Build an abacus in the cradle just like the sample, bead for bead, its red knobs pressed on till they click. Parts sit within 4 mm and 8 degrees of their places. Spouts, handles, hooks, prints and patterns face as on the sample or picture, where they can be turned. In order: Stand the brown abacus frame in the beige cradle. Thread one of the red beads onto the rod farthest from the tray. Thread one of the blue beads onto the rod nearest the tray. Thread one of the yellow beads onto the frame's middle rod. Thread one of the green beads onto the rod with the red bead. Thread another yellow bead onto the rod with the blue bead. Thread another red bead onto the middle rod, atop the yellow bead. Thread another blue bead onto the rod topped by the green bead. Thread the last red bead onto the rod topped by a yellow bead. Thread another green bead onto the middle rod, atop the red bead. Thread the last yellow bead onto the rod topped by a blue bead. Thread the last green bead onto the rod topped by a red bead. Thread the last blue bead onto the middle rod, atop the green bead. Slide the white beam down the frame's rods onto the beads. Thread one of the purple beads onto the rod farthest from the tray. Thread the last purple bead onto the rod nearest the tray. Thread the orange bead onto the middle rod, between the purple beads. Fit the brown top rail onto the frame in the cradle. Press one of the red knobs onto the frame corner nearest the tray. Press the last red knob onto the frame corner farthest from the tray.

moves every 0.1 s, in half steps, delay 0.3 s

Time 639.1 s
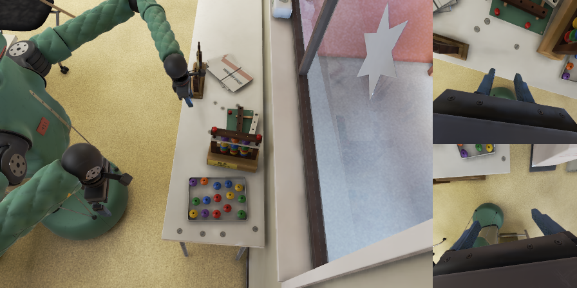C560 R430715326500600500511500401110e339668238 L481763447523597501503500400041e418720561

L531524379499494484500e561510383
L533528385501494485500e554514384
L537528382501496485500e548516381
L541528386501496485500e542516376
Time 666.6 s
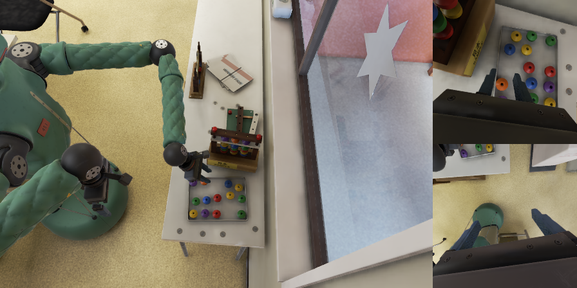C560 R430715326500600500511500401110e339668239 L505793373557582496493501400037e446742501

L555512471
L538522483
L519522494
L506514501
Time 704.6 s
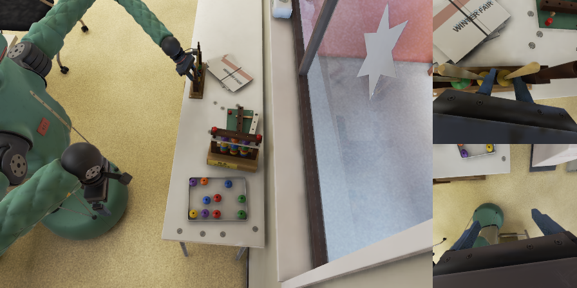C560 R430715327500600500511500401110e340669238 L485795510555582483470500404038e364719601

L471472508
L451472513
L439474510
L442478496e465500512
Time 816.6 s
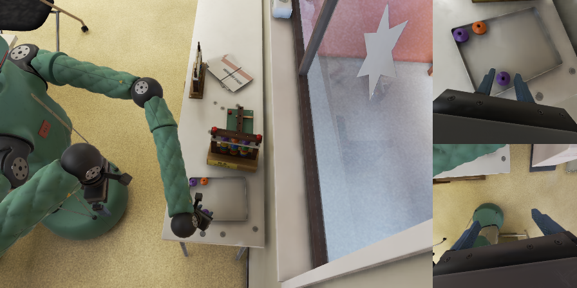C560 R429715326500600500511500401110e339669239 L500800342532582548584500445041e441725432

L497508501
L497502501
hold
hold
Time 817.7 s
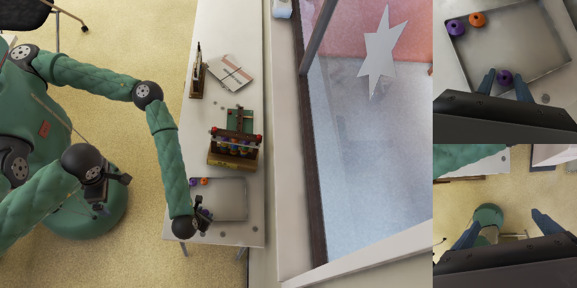C560 R430715326500600500511500401110e339669239 L500805342532582548584500445041e441729432

hold
L497490501
L497478501
L497462510e498486495
L496448522e502476510
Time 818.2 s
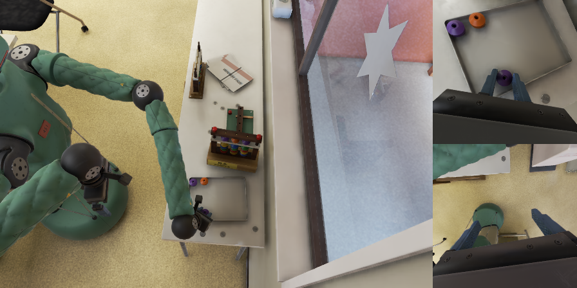C560 R429715326500600500511500401110e339669239 L500805342532582548584500445033e441729432

L492442547e509468540
L487444579500502500500e517466573
L484446604500506500500e519460601
L481452618500510500500e515460617
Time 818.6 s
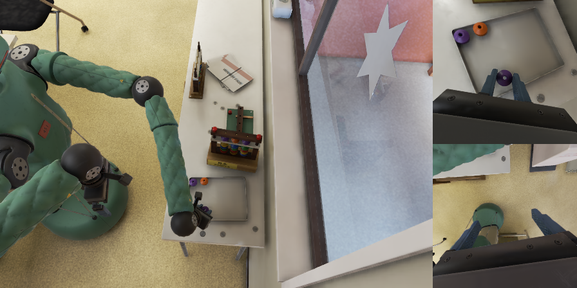C560 R430715326500600500511500401110e339669240 L499798344532582548583500445033e441724435

L481456623502514501500e508460623
L480462620501520503500e501462623
L480462620501522503500e495466627
L482462621500522500500e487470630
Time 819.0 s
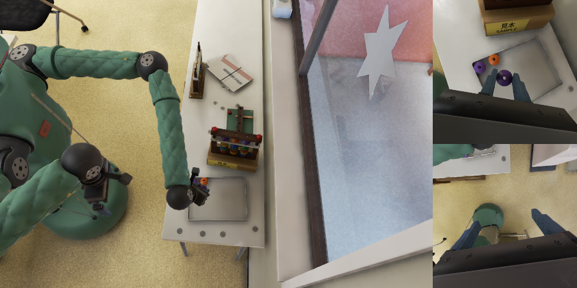C560 R430715326500600500511500401110e339669239 L496787365535582546580499441033e445712459

L481462623500522500500e479472632
L481462623502524501500e471474629
L481460623502524501500e463474627
L482460621500522500500e456482628
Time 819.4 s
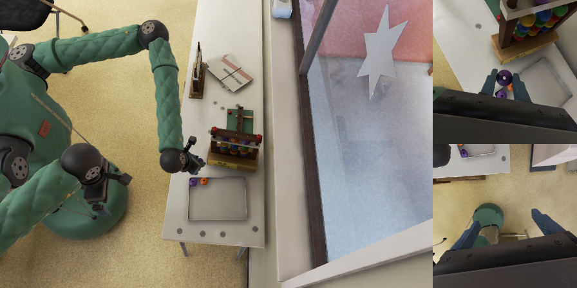C560 R429715326500600500511500401110e339669239 L493779391542582540570499428033e443703489

L483462619499522502500e449488629
L484464622502524501500e440492629
L483464623502524501500e431496629
L485466620500522500500e425502623
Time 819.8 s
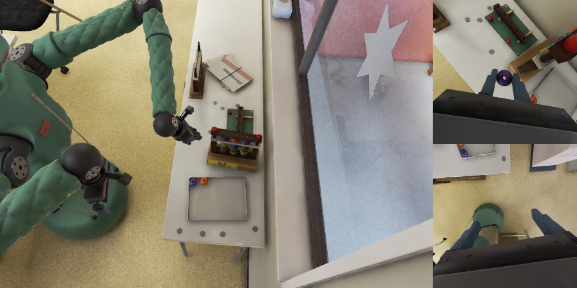C560 R429715326500600500511500401110e339670239 L489771417548582532555499417033e434696520

L488468622500522500500e417508622
L487472623500524500500e409516620
L491472621500522500500e406522612
L492474623500522500500e401528605
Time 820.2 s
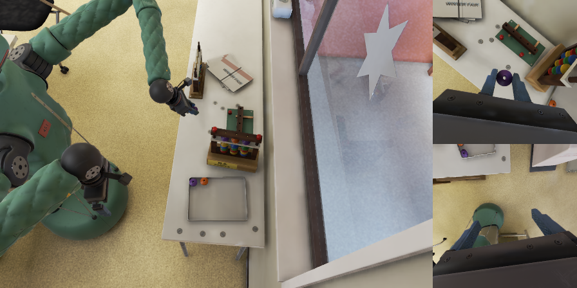C560 R429715326500600500511500401110e339670239 L486763444553582523539500408033e418694550

L494478624500522500500e397534598
L496480625500524500500e395538589
L500484625500524500500e396540578
L502486626500522500500e403542565
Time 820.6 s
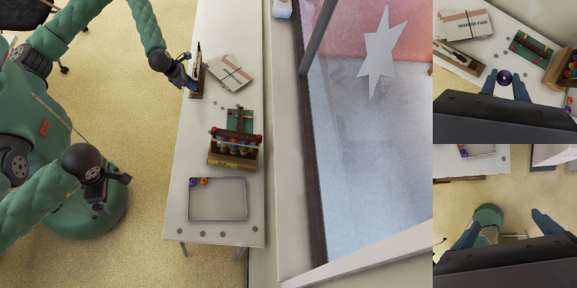C560 R429715326500600500511500401110e339670239 L484758471556582512522500402033e395698576

L503490624500520500500e410542555
L505492623500516500500e417536546
L507500611503510499500
L509506598503506499500
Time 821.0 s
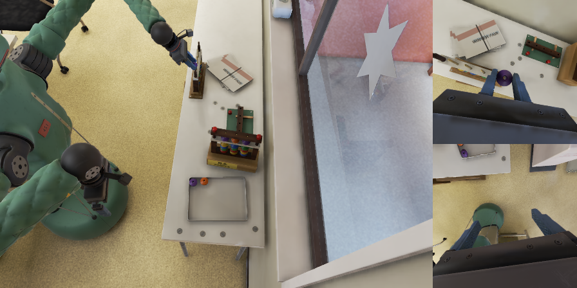C560 R429715326500600500511500401110e339671238 L484754499557582502504500400033e371706594

L507516575
L504526551500500500500
L501526530
L499520511
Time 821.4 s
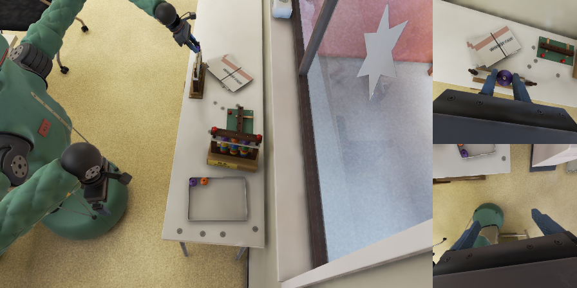C560 R429715327500600500511500401110e339670239 L485754521557582497495500400033e355714603

L497512501
hold
hold
hold
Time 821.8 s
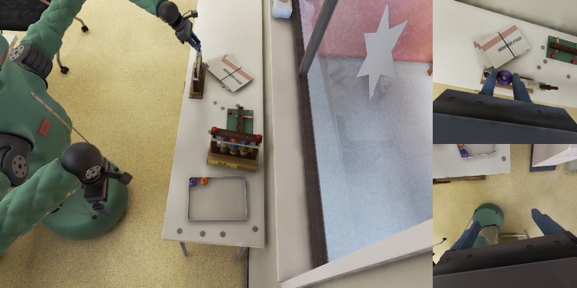C560 R430715327500600500511500401110e339670239 L486761532557582497495500400033e351718605

hold
hold
L499498497
L500498496
L499496497500502500500
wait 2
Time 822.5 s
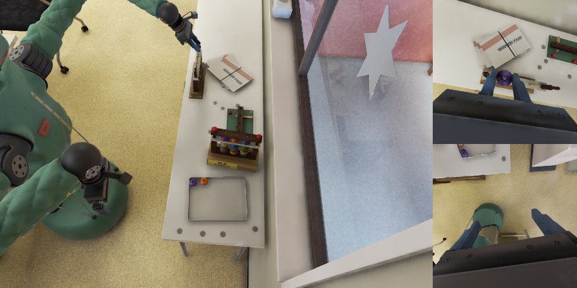C560 R429715327500600500511500401110e339670239 L486761531557582497495500400033e351718605

L498504499e505494498
L498514499
L500520500
L500528500
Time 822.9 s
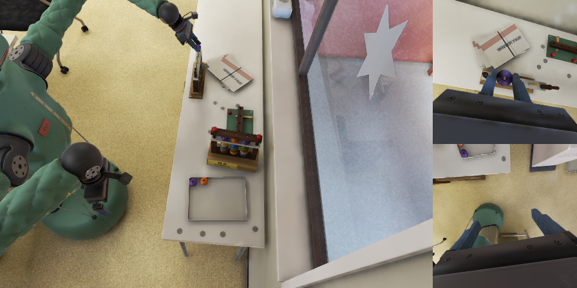C560 R429715327500600500511500401110e339670239 L487761531557582497494500400033e351718605

L498536499
L498544499
L497536501
L497520501
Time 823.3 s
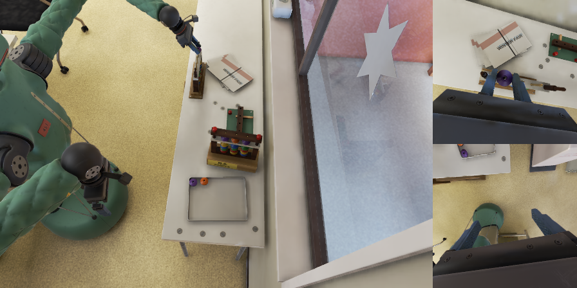C560 R430715327500600500511500401110e339670239 L487766531557582497494500400033e352719605

L498506499
hold
hold
L498498499
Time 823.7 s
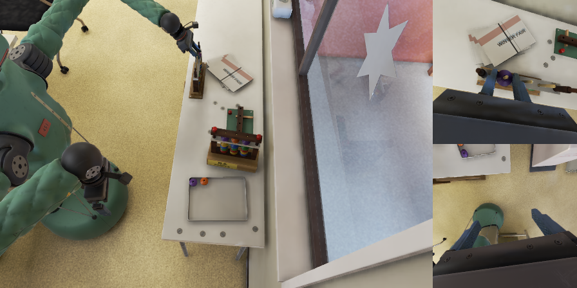C560 R430715327500600500511500401110e339670239 L487774531557582497494500400033e352722605

hold
hold
L498496499500500500510
L498496499500500500505
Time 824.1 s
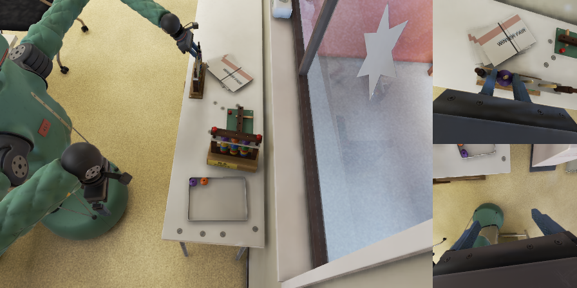C560 R429715327500600500511500401110e339670239 L487775531557582497494500400033e352722605

hold
hold
hold
hold
L496490500
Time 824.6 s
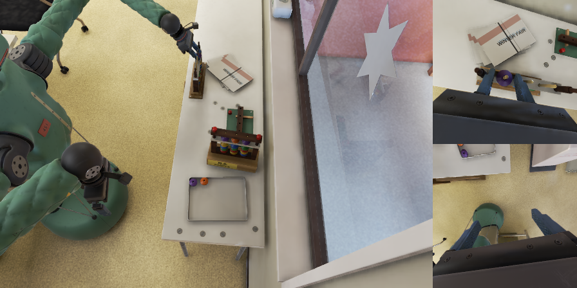C560 R430715327500600500511500401110e339670239 L487775531557582497494500400038e352722605

L496480500
L482474500e493490501
L462472501
L449476495
L449486481
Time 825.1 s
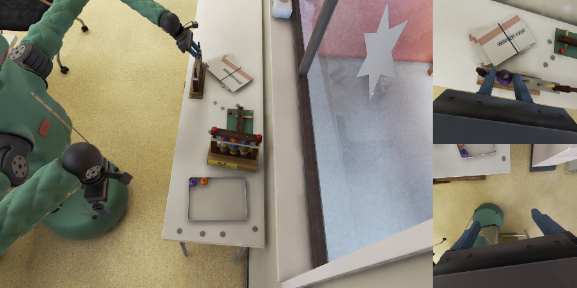C560 R430715327500600500511500401110e339670239 L487773531557582497494500400038e351722605

L457494452
L469504420e538484487
L479512391500498500500e566476479
L488514376e592474468
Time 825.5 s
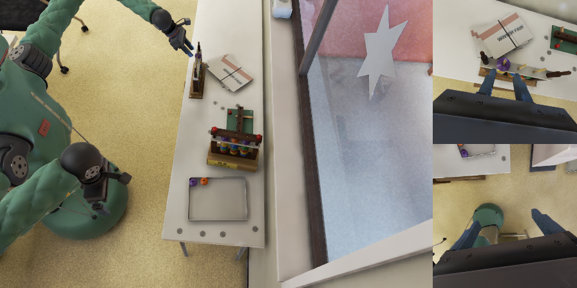C560 R429714327500600500511500401110e339670239 L477769529557582497494500400038e345722607

L493516367e609470456
L496516369500498500500e615470448
L497518371e620478439
L500518370498498499500e623482428
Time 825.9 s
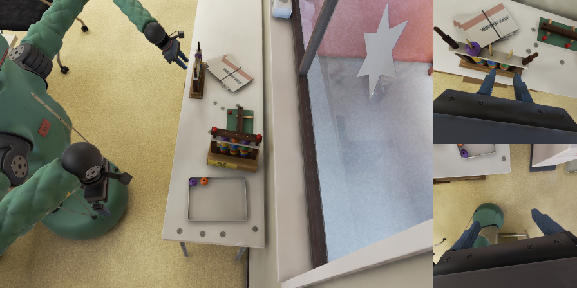C560 R430715327500600500511500401110e339670239 L472771508558582497495500400038e357718603

L502518371498498499500e624486417
L504518372500498500500e621486411
L505518373500498500500e617488400
L507518374500498500500e612498397
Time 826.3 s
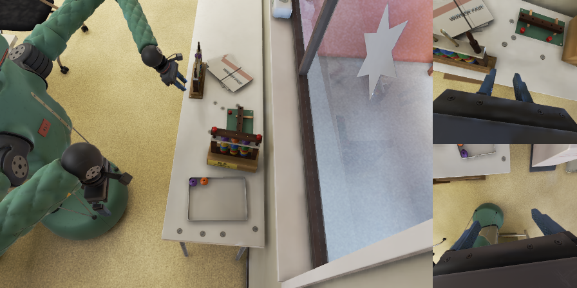C560 R430715326500600500511500401110e339670239 L472776478558582498497500400038e383712589

L511516376498498499500e603502393
L512516374498498499500e598504384
L513518375500498500500e591508380
L515516376500498500500e582512376
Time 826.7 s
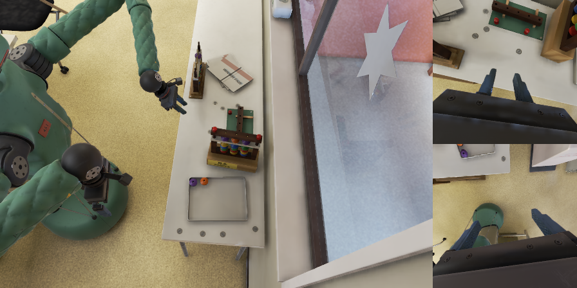C560 R430715326500600500511500401110e339670239 L474780450557582500499501400038e408709568

L517518372e575516372
L520516371498498499500e567520370
L522516375498498499500e558522370
L523518382500498500500e548524377
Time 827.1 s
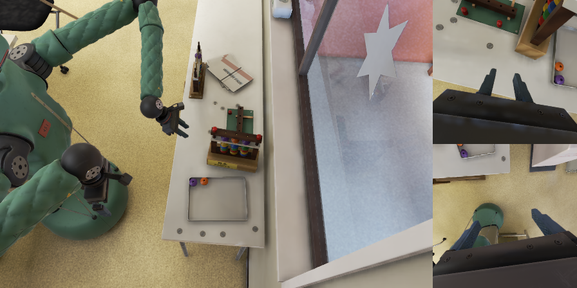C560 R430715326500600500511500401110e339670239 L477785421557582501501501400038e428709542

L521518387e540526379
L518518402e530524396
L515522425
L512526445
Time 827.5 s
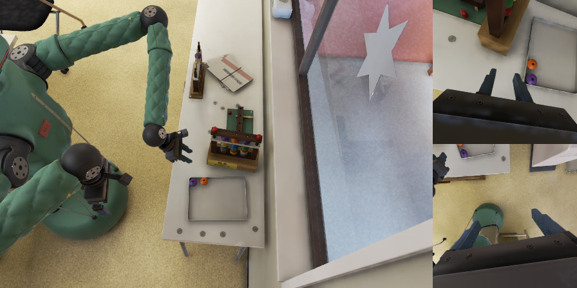C560 R430715326500600500511500401110e339670239 L483790393557582502503501400038e441712514

L507526468
L502520487498500499500
L498512499
hold
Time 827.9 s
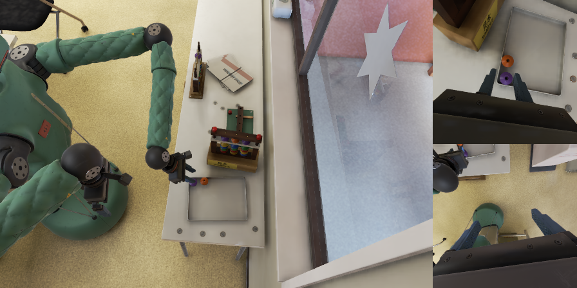C560 R430715326500600500511500401110e339669239 L486795375557582502503501400038e446717496

hold
hold
hold
hold
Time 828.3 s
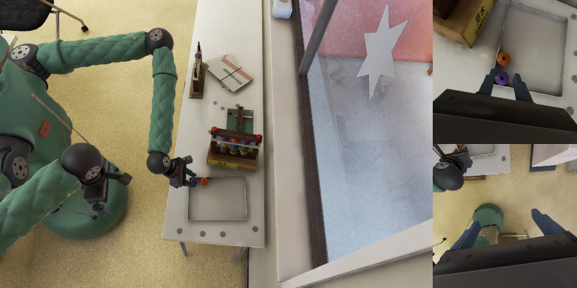C560 R429715326500600500511500401110e339669239 L487799373557582502503500400038e446720494

L498498504
hold
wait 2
L497504501500500500504
L497512501e503510490
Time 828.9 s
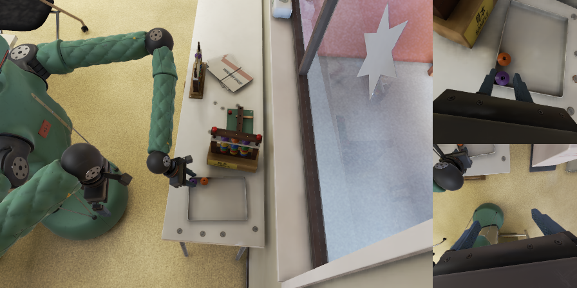C560 R430715326500600500511500401110e339669239 L487799374557582502503500400038e446720494

L497514501
L498510499
L499506497
L498500495
L499496493
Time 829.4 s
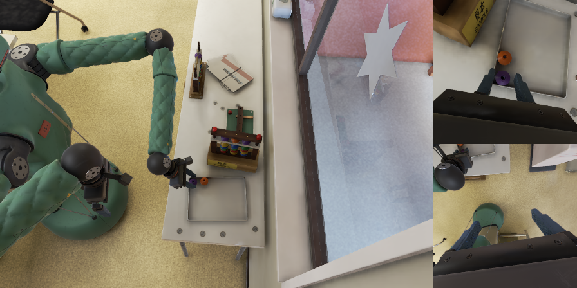C560 R430715326500600500511500401110e339669239 L487802373557582502503500400042e446721494

L499498493
L497502496
L496504498
L498506499
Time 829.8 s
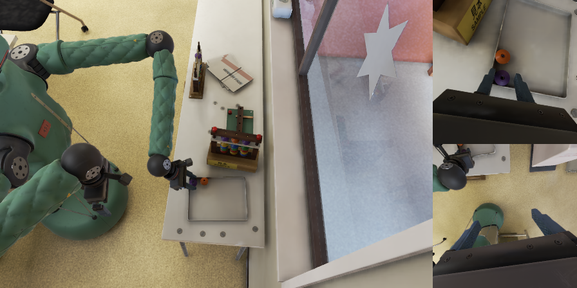C560 R430715326500600500511500401110e339669239 L487803372557582502503500400042e447722492

L497508501
hold
L499498502
hold
